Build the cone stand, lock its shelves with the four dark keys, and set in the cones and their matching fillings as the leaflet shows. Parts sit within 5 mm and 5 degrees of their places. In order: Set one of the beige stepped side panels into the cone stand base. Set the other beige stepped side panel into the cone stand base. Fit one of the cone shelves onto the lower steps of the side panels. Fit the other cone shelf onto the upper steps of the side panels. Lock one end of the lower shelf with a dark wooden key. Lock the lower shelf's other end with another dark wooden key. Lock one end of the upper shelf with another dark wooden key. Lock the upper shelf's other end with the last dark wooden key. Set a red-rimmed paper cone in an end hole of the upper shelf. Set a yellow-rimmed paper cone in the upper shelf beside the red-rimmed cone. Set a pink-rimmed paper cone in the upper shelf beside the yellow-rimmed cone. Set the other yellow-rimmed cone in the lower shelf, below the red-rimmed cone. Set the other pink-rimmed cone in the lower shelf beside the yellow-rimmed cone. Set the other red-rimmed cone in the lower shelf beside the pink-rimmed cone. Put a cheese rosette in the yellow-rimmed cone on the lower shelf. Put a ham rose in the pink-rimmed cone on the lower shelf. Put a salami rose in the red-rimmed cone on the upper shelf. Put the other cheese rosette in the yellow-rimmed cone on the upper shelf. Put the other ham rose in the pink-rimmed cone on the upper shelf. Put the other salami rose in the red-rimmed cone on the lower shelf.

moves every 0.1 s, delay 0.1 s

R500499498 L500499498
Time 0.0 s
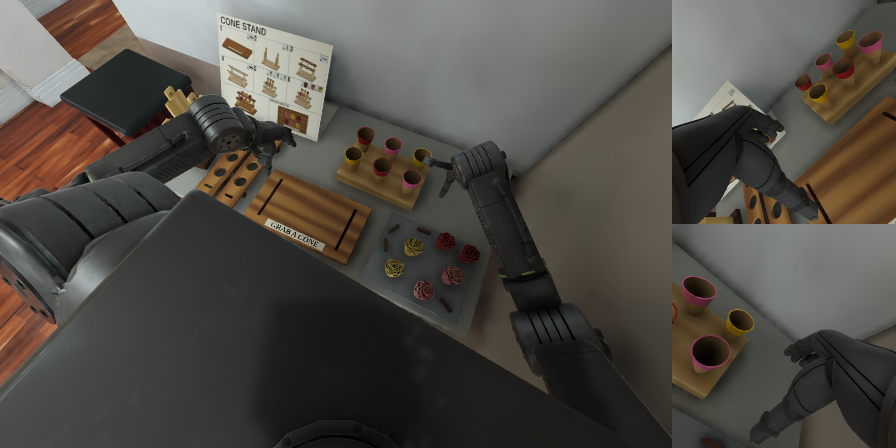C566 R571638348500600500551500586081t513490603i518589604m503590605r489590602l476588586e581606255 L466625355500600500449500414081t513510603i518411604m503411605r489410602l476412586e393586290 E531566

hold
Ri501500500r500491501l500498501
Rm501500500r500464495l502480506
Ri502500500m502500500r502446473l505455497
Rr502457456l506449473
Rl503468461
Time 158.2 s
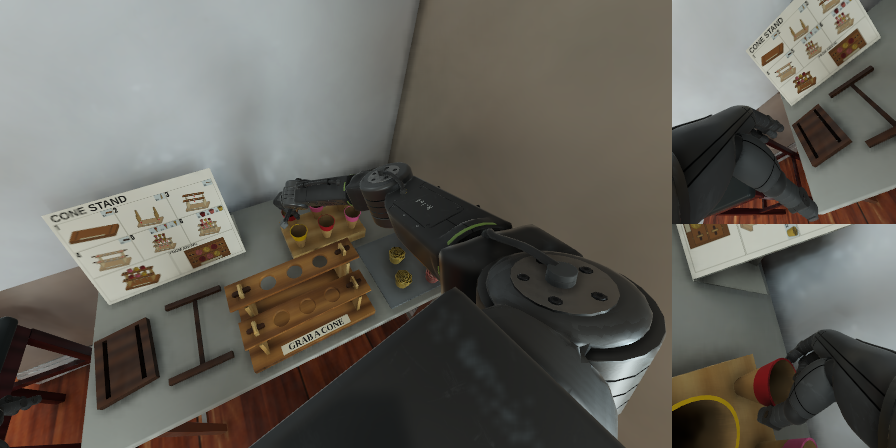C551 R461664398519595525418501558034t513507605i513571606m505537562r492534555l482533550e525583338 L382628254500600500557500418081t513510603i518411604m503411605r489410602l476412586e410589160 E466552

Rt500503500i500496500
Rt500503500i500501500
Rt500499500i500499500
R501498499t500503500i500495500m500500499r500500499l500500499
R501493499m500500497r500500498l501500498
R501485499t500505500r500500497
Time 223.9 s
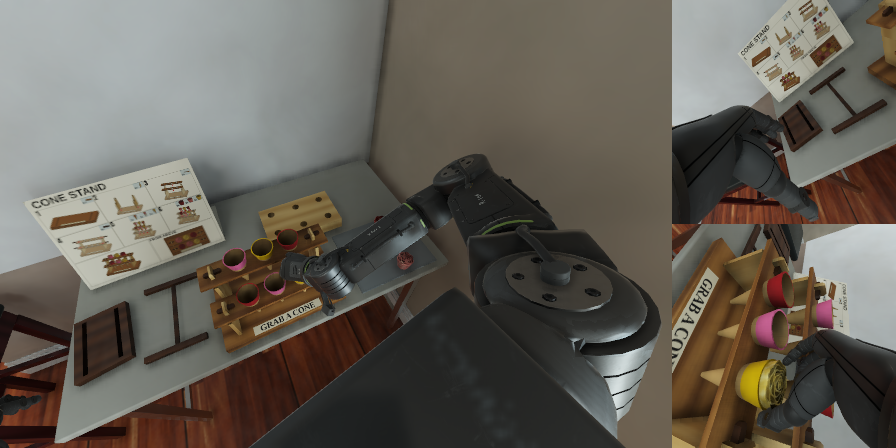C551 R476651337503583556400500506043t512501604i513577606m505536561r492534554l482533548e559580339 L382628254500600500557500418081t513510603i518411604m503411605r489410602l476412586e410589161 E466552

R501499498l500500501
Rl500500501
hold
Rl500500501
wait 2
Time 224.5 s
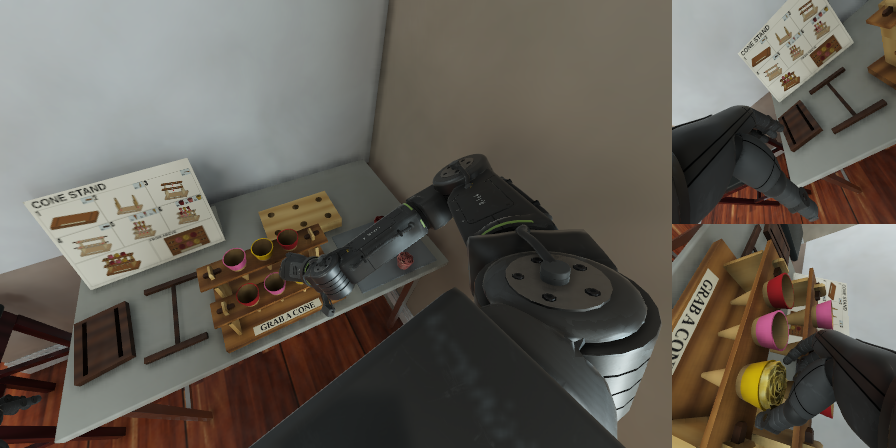C551 R476651337503583556400500506043t513501604i513577606m505536562r492534555l482533550e559580339 L382628254500600500557500418081t513510603i518411604m503411605r489410602l476412586e410589161 E466552

R507487502
R515476504500501500500e516482502
R532477510500503500500e532477498
R547488515500504500500e545477491
R558501519500505500500e552483482
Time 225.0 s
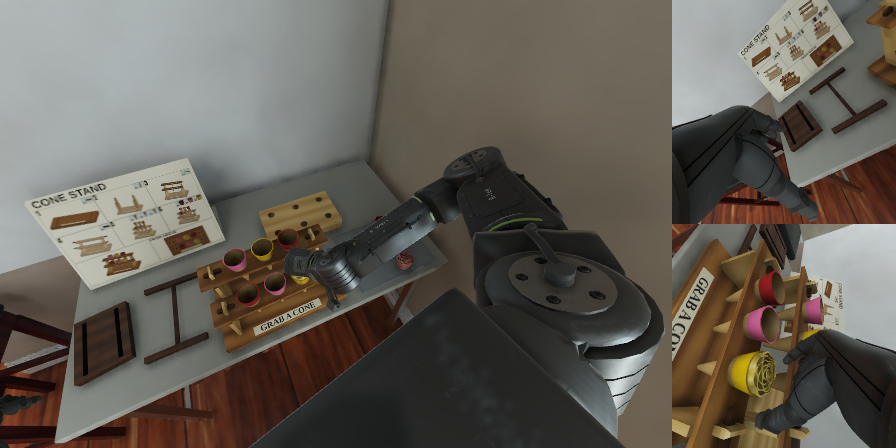C551 R482645339505583556400500508043t513501604i513577606m505536562r492534555l482533550e568574339 L382628254500600500557500418081t513510603i518411604m503411605r489410602l476412586e410589161 E466552

R563510520501506500500e550484479
R564516520501506500500
R563520520501506500500
R562522520500506499500
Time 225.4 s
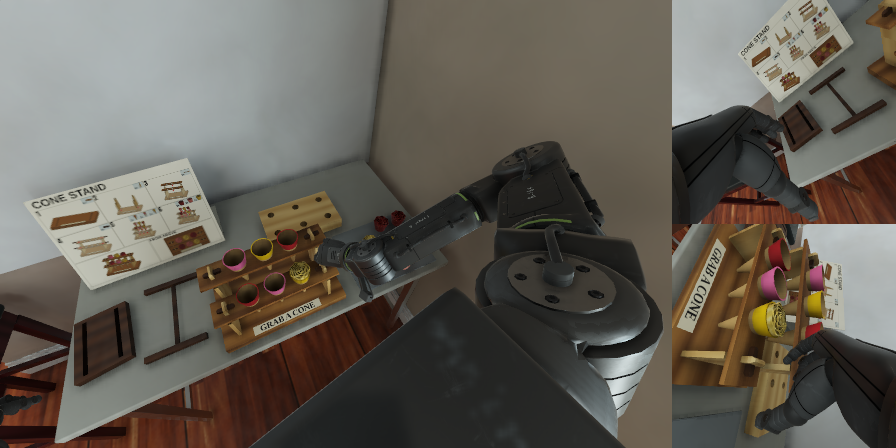C551 R505649347508582556401499516043t513501604i513577606m505536562r492534555l482533550e585568331 L382628254500600500557500418081t513510603i518411604m503411605r489410602l476412586e409589161 E466552

R561524520500506499500
R561524519500506499500
R561525519500506500500
R561525519501506500500
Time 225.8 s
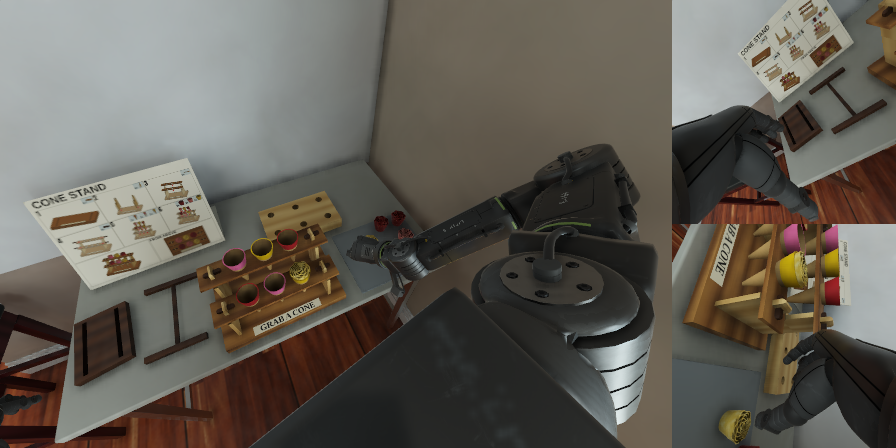C551 R524657353512582555402500522043t513501604i513577606m505536562r492534555l482533550e594565324 L382628254500600500557500418081t513510603i518411604m503411605r489410602l476412586e409589161 E466552

R560526519501506500500
R557526518500506499500
R552526516500506499500
R544525513500505500500
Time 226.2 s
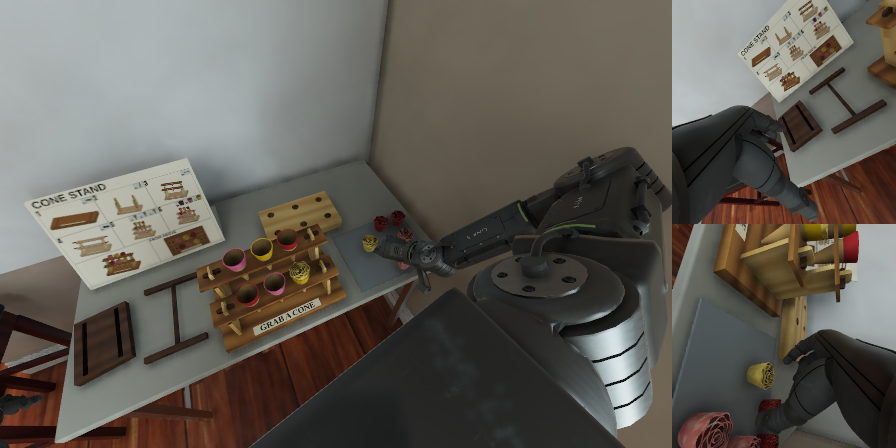C551 R544666360516582555404500528043t513501604i513577606m505536562r492534555l482533550e597565321 L382628254500600500557500418081t513510603i518411604m503411605r489410602l476412586e409589161 E466552

R534522510
R521515506500502500500
R510507503
hold
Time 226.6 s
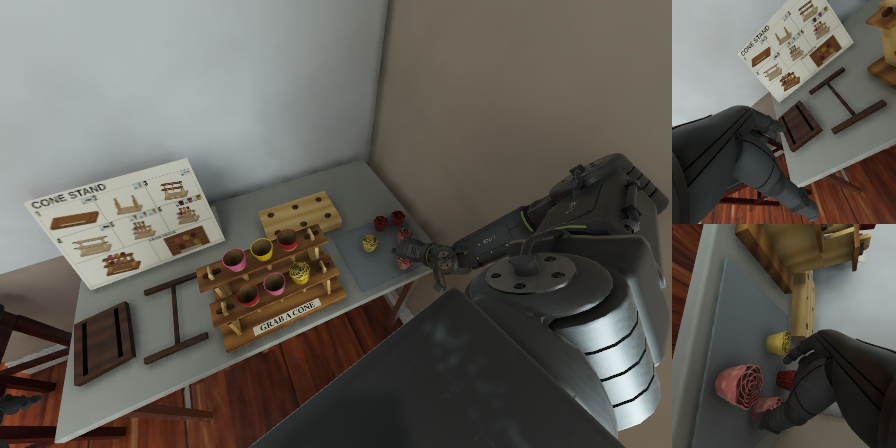C551 R555673364518582554405500532043t513501604i513577606m505536562r492534555l482533550e596567321 L382628254500600500557500418081t513510603i518411604m503411605r489410602l476412586e409589161 E466552

hold
hold
hold
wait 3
R499510499501500500500e492508506
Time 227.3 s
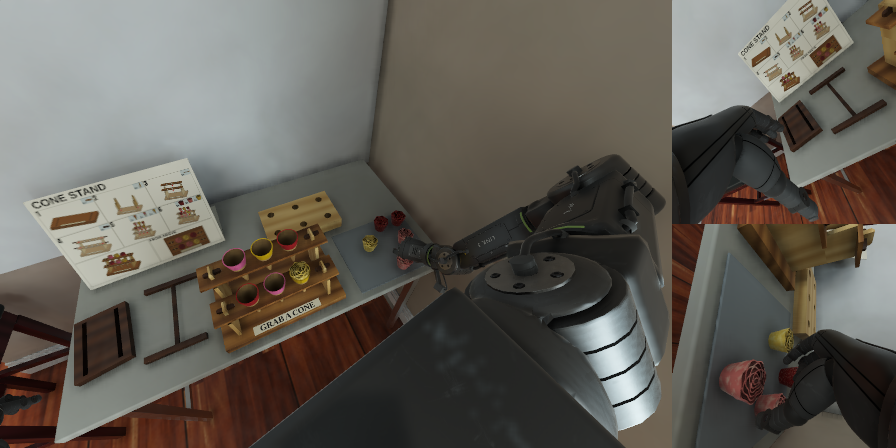C551 R555673364518582554405500532043t513501604i513577606m505536562r492534555l482533550e596567322 L382628254500600500557500418081t513510603i518411604m503411605r489410602l476412586e409589161 E466552

R500521499t500503500i500498500e486516509
R500525499t500505500i500496500
R500521499t500505500
R500513499t500505500i500496500
